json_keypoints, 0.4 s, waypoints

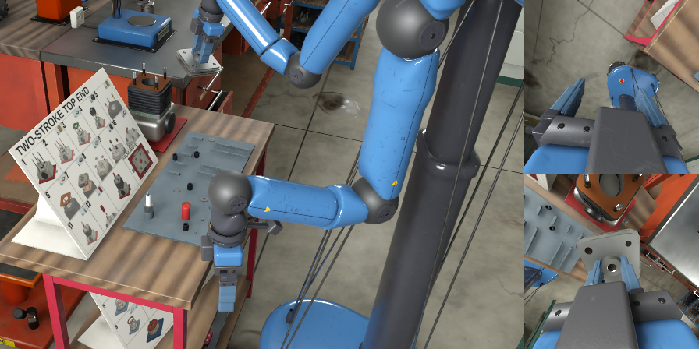R 497 -439 1047, 21 -12 -97, 56 -80 22, 33. L 347 347 940, 0 0 -100, 17 -99 0, 94. Base. Camera 309 1145 1775, -1 -81 -58, -100 -4 8
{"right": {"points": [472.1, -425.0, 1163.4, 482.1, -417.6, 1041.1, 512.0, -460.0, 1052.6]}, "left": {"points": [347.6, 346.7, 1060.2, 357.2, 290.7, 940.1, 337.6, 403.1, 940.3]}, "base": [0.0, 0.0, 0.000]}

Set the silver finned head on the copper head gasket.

{"right": {"points": [549.4, -404.5, 1195.5, 567.1, -410.6, 1076.6, 584.3, -419.7, 1081.3]}, "left": {"points": [347.8, 346.9, 1060.1, 357.3, 290.8, 940.1, 337.8, 403.1, 940.2]}, "base": [0.0, 0.1, 0.000]}
